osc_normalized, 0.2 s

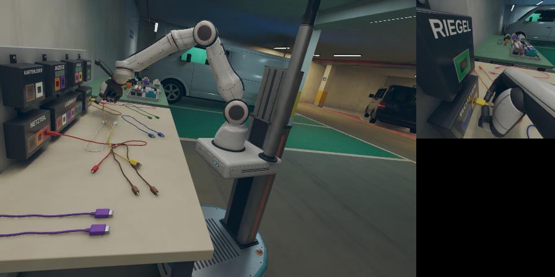R 618 -494 906, 51 -15 -85, -29 -96 0, 1, tips 22 49 155, 26 79 157, 9 62 104, -14 57 93, -30 56 84. Base. Camera 690 812 1210, -50 -81 -31, -86 47 18

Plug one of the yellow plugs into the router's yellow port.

[0.033, -0.011, -0.002, 0.004, -0.001, -0.025, 1.00, 0.015, 0.092, -0.066, 0.019, -0.078, -0.062, 0.000, 0.001, -0.011, 0.000, 0.000, -0.008, 0.000, 0.000, -0.006, 0.000, 0.000, 0.000]
